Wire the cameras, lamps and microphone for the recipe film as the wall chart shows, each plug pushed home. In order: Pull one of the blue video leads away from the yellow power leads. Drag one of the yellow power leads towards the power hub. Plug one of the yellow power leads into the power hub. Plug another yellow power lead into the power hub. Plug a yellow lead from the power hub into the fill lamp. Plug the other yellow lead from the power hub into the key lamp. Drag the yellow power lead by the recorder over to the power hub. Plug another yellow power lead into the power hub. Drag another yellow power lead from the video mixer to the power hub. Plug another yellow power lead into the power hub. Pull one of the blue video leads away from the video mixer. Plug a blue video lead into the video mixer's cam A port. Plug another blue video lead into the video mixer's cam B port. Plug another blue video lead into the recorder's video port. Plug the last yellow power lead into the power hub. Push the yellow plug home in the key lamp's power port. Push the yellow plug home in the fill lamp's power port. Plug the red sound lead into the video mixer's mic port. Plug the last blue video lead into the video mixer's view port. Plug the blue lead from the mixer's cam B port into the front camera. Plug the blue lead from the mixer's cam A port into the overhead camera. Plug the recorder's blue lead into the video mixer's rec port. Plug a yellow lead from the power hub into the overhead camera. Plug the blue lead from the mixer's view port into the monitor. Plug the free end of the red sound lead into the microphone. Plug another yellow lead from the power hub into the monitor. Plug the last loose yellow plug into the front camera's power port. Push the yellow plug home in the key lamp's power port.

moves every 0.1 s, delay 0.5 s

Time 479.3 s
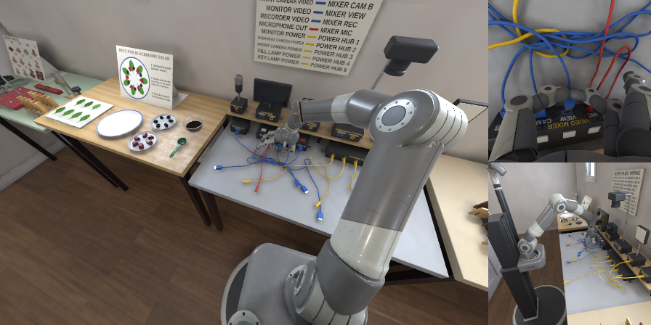C552 R547672409484597517408479533000t500489658i530602673m500509661r470597675e578553315 E516552

R502500503500500504500
R501502504
R500503504
R500503504
R500503504
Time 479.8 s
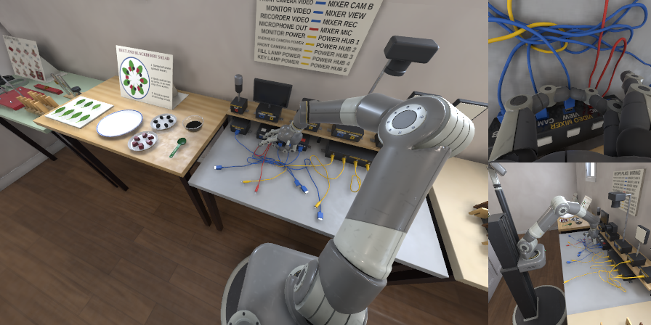C552 R548671410473595517412469536000t500489658i530599675m500509661r470595676e585557315 E516552

R501502504t500512492i500499500m500481487
R501501503t500514491m500478485
R502500504500499500500t500516489i500498500m500475482
R502500504500498500500t500518487i500497501m500472479
R502500505t500520486i500497501m500469476
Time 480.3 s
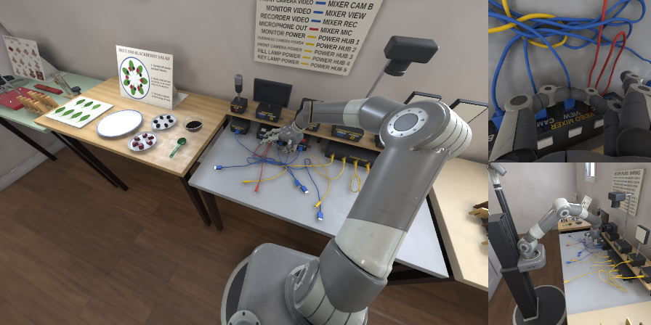C552 R549672413470594517413466536000t500489658i530599675m500509661r470595676e587560316 E516552

R502500506501497500500t500522484m500467473
R503500507
R503500508501498500500m500467473
R503500509
R504500509
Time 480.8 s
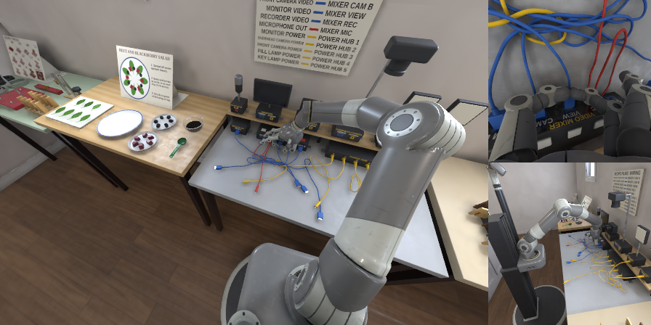C552 R549673414470594516413466535000t500489658i530597675m500509661r470595676e587561318 E516552

R504500510
R505500511
R505500511e504507504
R505500512e504508505
R506500514
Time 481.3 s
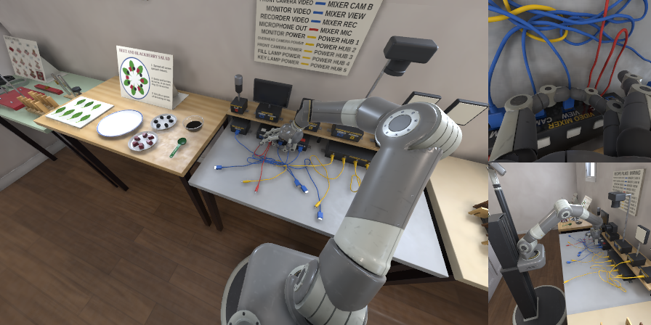C552 R549673415469594516412466534000t500489659i530595676m500509661r470595676e587562319 E516552

hold
R506500514
hold
hold
R506500512
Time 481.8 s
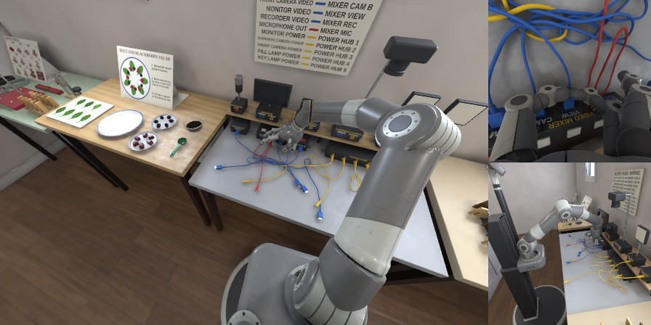C552 R549673415470594516412466534000t500489659i530595676m500509661r470595676e588563319 E516552

R504500509
R502500505
R501500502
R499500499
R499499498
R499499498
R499500498500497500500
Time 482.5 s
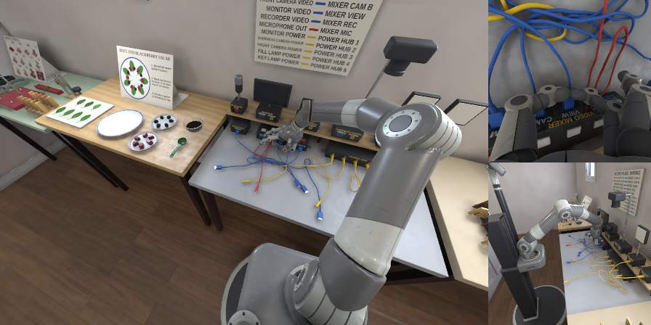C552 R549673415470594516413466535000t500489659i530595676m500509661r470594676e588562319 E516552

hold
hold
R500500501
R500500504
R501499506
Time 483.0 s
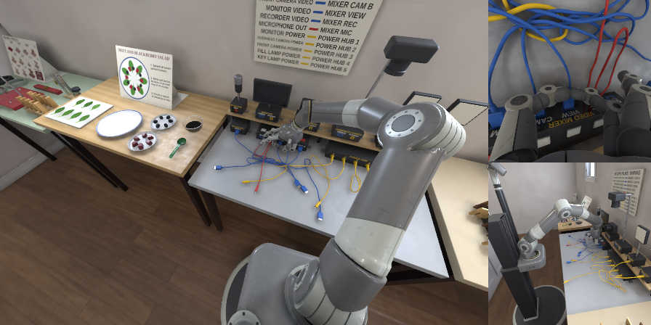C552 R548673414470594517412466534000t500489659i530595676m500509661r470595676e588561317 E516552

R502499507
R501499504
R500499502501500500500
Rt500515488i500507497m500475481r500508496
R500500502500499500500t500503495i500517491m500492492r500520489
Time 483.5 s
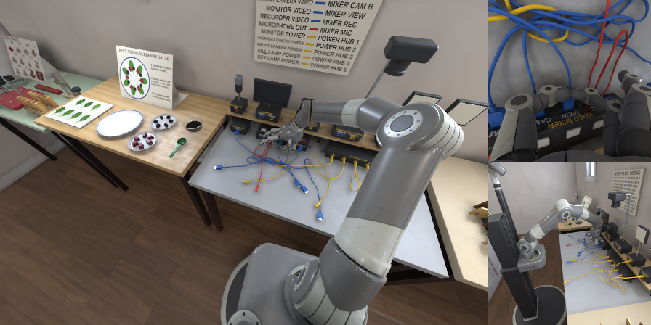C552 R548673414470594515412466532000t500489659i530595676m500509661r470595676e588562318 E516552

Rt500493499i500523487m500506498r500524486
Rt500492499i500516490m500508499r500520487
Rt500492501i500515489m500509501r500514489
R502500502t500493501i500509492m500505501
Rt500494501i500507494
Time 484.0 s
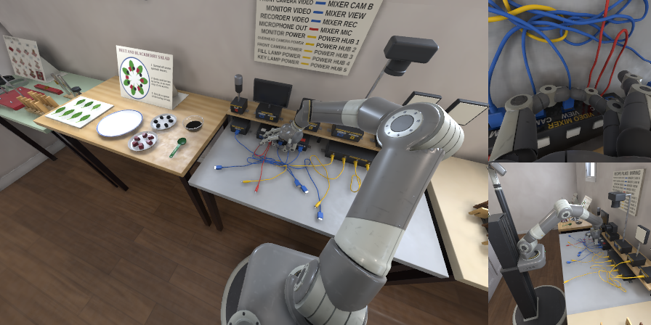C552 R548673414470594516412466533000t500489659i530596676m500509661r470596676e588562318 E516552

R503500501t500494501
R503496500
R502491497t500496502
R499485490
R494482482t500500501
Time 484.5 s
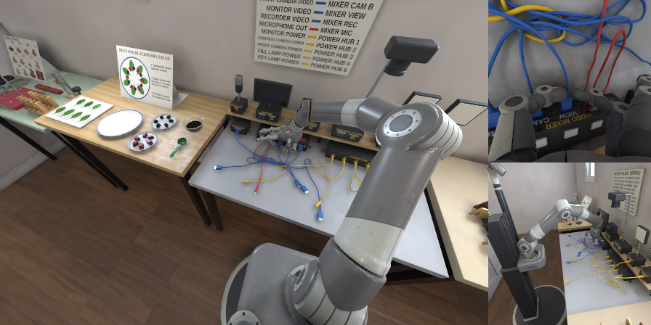C552 R548673414470594515412466533011t500483657i530621660m500517660r470623658e587562318 E516552

R491487478t500503500
R492495479
R494499485
R496500490
Rt500501500
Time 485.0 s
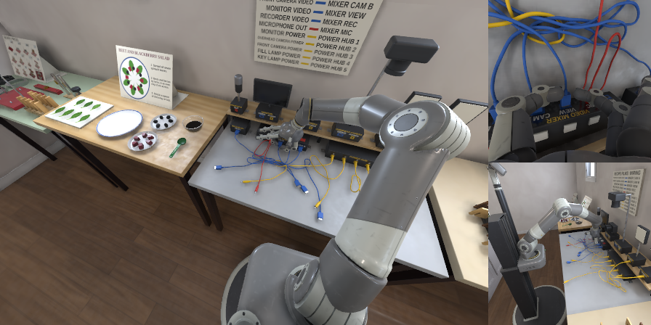C552 R548669412470594516412466532016t500478658i530625657m500517660r470625657e587559315 E516552

hold
R500500500
hold
hold
R501500504499499498500
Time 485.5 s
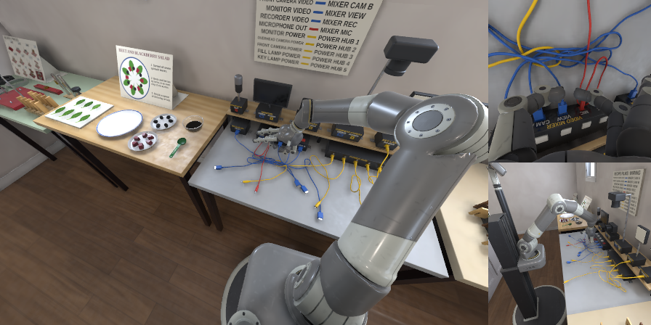C552 R544665403470594516412466532013t500480658i530625657m500517660r470625657e586552308 E516552

R503500510497498495500
R506500516495498492500
R507501520494497490500
R506503518495497491500
R505505513497498494500
R504507508
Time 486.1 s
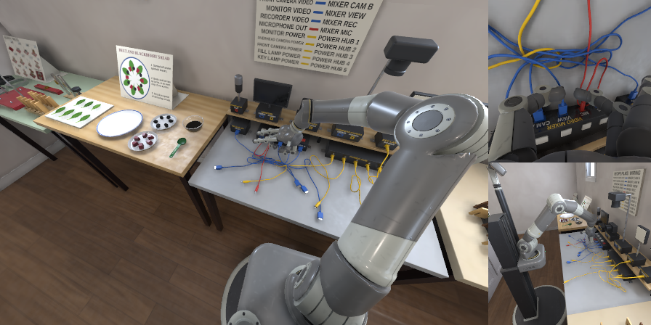C552 R544665403471594515411467532013t500481658i530625657m500517660r470625657e585552309 E516552

R502510505500500498500
R501512503500500499500
R500511503
R501508502
R501505501
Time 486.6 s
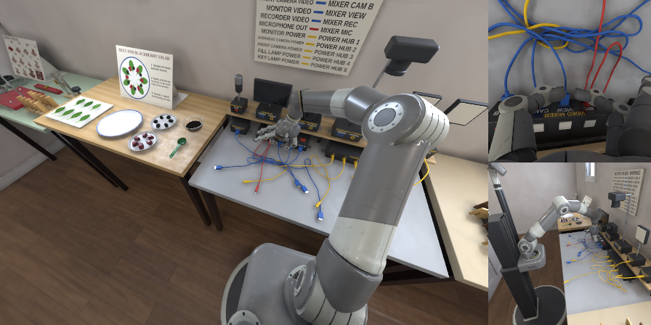C552 R548667411484599505406483530013t500481658i530625657m500517660r470625657e578558320 E516552

hold
hold
hold
R501502501
R501503501t500504500m500496500
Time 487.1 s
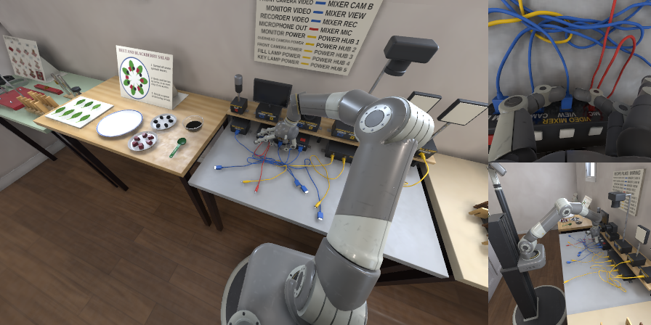C552 R548672413485599505406484530013t500481658i530625657m500517660r470625657e577562323 E516552

Rt500504500
R501502501t500504500m500496500
Rt500504500m500495500
hold
Rt500503500m500500501
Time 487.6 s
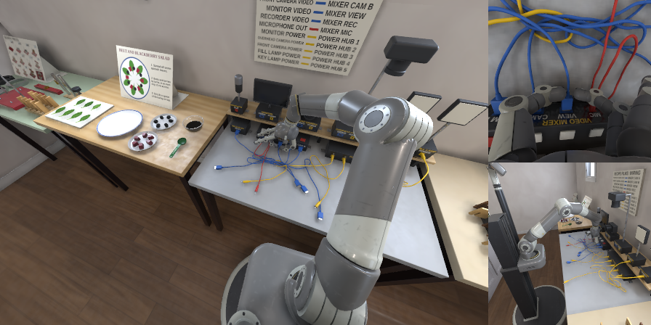C552 R548673414485599505406484530012t500482658i530625657m500517660r470625657e577562323 E516552

Rt500504500m500501500
Rt500505500
hold
Rt500505499
Rt500505499
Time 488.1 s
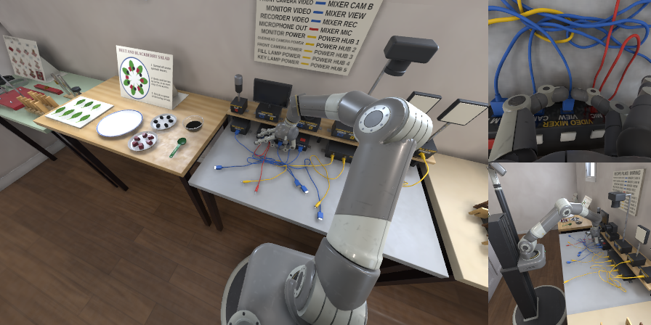C552 R548674414485599505406484530003t500486658i530625657m500512661r470625657e578562324 E516552

Rt500505499
Rt500505499
Rt500501498
Rt500503496i500498502m500493496r500497502
Ri500496503r500496504
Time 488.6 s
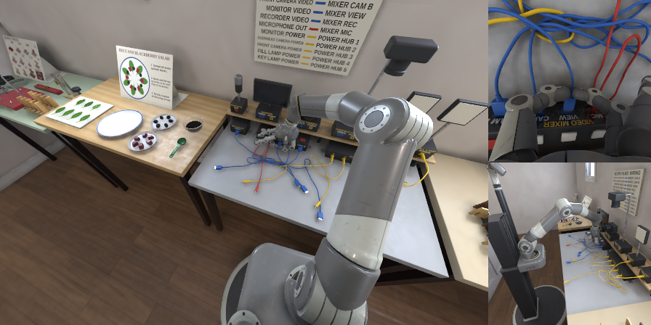C552 R549674414485599505406484530002t500489659i530625657m500515661r470625657e578562324 E516552

Rt500504497r500495504
R500499502r500496504
Ri500497502
Rr500498502
Ri500498502r500501499
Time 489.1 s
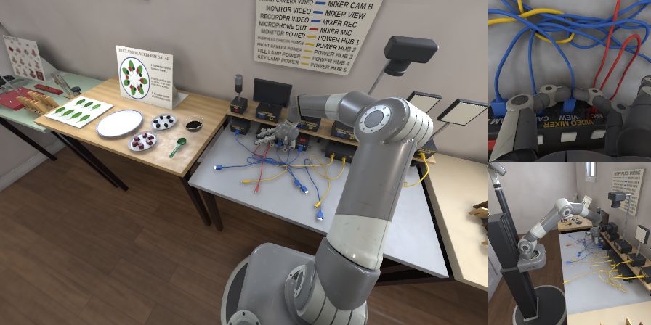C552 R549674413485599505406484530002t500490658i530624658m500515661r470623658e578562323 E516552

R501499504
R501498506
R502498508
R503498509
R504499510
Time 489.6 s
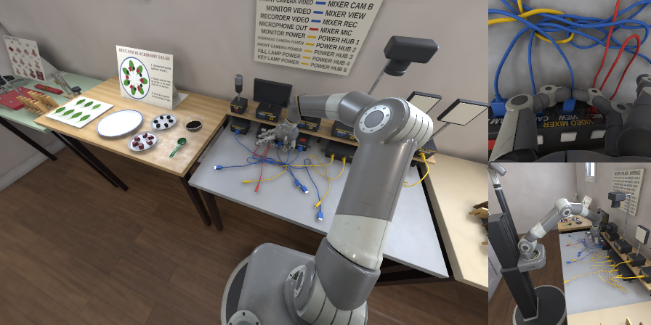C552 R549674414485599505406484530001t500490658i530619662m500514660r470619662e578562324 E516552

R505499512
R504500512
R504500512
R504500512
hold
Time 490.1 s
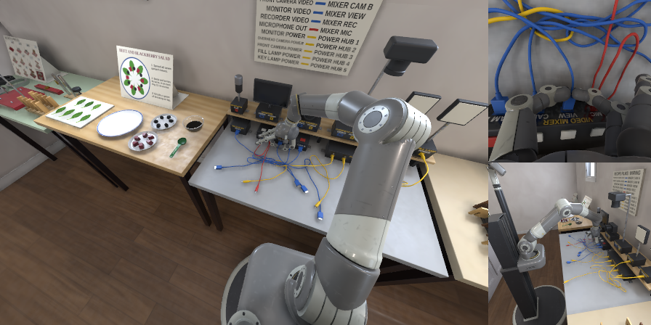C552 R549673415485599505406484530002t500489658i530618662m500514660r470618663e578563325 E516552

hold
R502501510
R501501508
R500501505
R498500502
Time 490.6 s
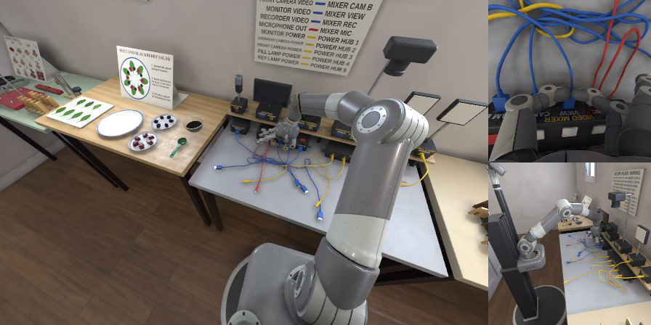C552 R550673416485599505406484531000t500489658i530618662m500513659r470618663e578563326 E516552

R498500501
R497500500
R497500500t500505497i500499501m500495498r500502498
Rt500506497i500498501m500495498
Ri500498502m500494498
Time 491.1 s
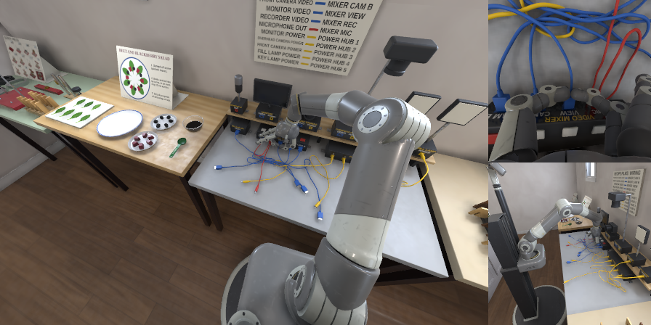C552 R549673415485599505406484531000t500489658i530618662m500512659r470618663e577563324 E516552

Ri500498502m500494497r500502498
Rt500507496i500498501m500493496
R499500503i500501499m500492496
R500500505r500504497
R501500507t500508495i500498501m500491495r500504497
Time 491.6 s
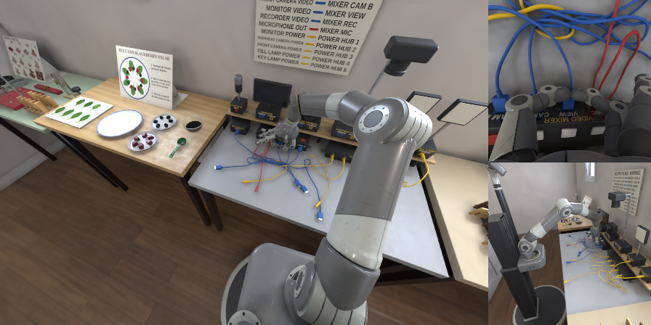C552 R549673415485599505406484530000t500489658i530617663m500511659r470616664e577562324 E516552

R501500508m500490495
R501500505t500509495m500490494r500501499
R500500503i500498502m500489494
R499500502t500505496i500502499m500493496r500502498
Rt500497498i500508494m500500499r500506495
